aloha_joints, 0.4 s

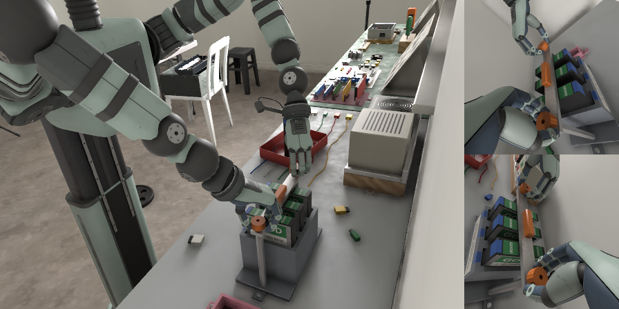R joints 127 21 20 110 -1 2 -55, 507 -112 185, -1 0 -100, 70 71 -1, 23, tips 12 21 104, 18 56 105, 3 57 105, -11 51 103. L joints 122 24 28 104 2 -9 -69, 508 89 186, -1 0 -100, -49 87 1, 21, tips 13 -23 104, 18 -57 105, 3 -57 105, -10 -52 102. Torso joints 817. Base. Camera 758 -570 650, -46 73 -51, 87 48 -11
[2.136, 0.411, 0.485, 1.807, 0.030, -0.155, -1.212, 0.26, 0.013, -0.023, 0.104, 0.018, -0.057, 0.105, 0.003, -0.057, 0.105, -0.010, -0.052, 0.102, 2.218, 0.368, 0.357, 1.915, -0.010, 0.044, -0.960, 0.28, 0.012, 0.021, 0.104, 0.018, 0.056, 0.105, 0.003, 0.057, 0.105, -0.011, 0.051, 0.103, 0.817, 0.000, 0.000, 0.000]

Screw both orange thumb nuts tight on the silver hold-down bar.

[2.015, 0.273, 0.409, 1.413, -0.204, -0.844, -1.726, 0.08, 0.012, -0.033, 0.102, 0.017, -0.050, 0.103, 0.004, -0.053, 0.104, -0.010, -0.052, 0.102, 2.239, 0.124, 0.518, 2.010, 0.556, 0.349, 0.104, 0.10, 0.015, 0.025, 0.103, 0.017, 0.053, 0.105, 0.003, 0.055, 0.104, -0.011, 0.051, 0.103, 0.817, 0.000, 0.000, 0.000]
